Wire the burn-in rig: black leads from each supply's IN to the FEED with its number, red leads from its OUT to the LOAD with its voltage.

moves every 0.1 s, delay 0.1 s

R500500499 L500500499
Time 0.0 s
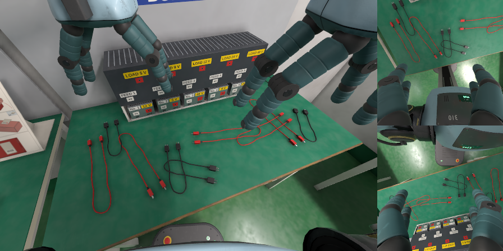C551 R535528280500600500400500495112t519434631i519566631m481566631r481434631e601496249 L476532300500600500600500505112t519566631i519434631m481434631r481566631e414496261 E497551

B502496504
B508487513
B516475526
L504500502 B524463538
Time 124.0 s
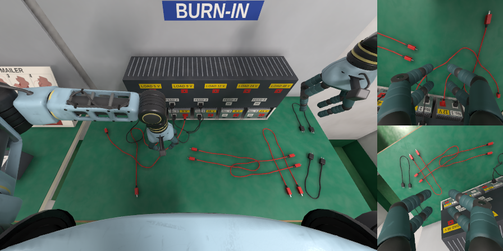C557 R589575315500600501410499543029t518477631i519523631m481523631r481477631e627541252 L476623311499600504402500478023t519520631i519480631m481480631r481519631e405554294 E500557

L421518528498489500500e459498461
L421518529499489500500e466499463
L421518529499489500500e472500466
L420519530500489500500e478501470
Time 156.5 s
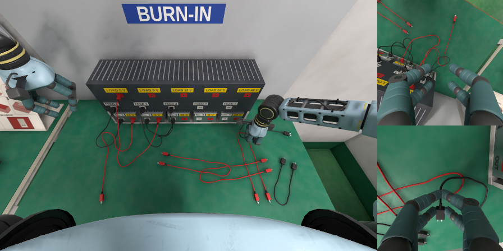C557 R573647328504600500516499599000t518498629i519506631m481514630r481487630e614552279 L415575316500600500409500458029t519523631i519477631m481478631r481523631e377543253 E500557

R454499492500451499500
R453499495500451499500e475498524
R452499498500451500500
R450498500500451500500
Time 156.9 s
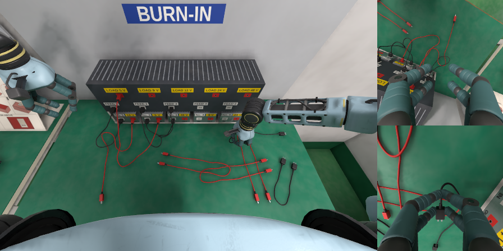C557 R558647325505600503461500592000t518498629i519506631m481514630r481487630e608552286 L415575316500600500409500458029t519523631i519477631m481478631r481523631e377543253 E500557

R449498502501451500500
R447498503501451500500e463499524
R446499504501452500500
R444499508501453500500
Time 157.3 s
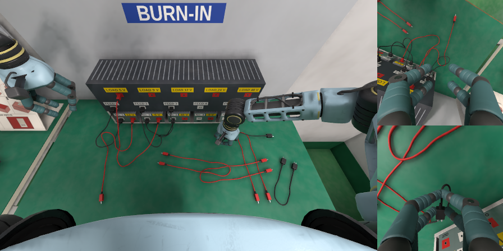C557 R541646326504600505418500557000t519498629i519506631m481514630r481487630e598551294 L415574316500600500409500458029t519523631i519477631m481478631r481523631e377543253 E500557

R444501512501456500500
R451503521501463500500
R460505527501472500500
R474506531501482501500
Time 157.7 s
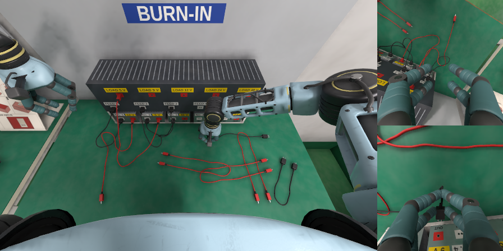C557 R523647330501600507401501510000t519498629i519506631m481514630r481487630e583553300 L415574316500600500409500458029t519523631i519477631m481478631r481523631e377543253 E500557

R486506529
R495504521
hold
hold
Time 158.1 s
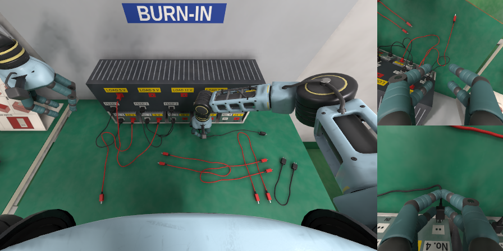C557 R516649340500600507400500494000t519498629i519506631m481514630r481487630e575557302 L415574316500600500409500458029t519523631i519477631m481478631r481523631e377543253 E500557

hold
hold
hold
hold
R502499499
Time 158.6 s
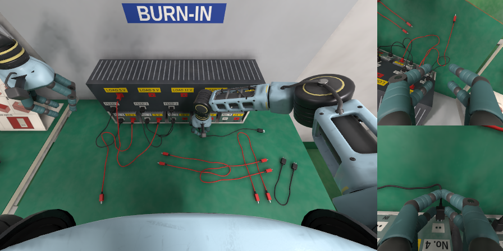C557 R516649341499600508400500495000t519498629i519506631m481514630r481487630e575557302 L415574316500600500409500458029t519523631i519477631m481478631r481523631e377543253 E500557

R503499499
hold
hold
hold
hold
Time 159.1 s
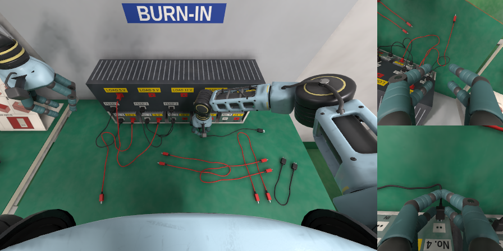C557 R517649341499600508400500495000t519498629i519506631m481514630r481487630e575557302 L415574316500600500409500458029t519523631i519477631m481478631r481523631e377543253 E500557

R501500503
R501500506500501500500
R501499509
R501499509
R501499508
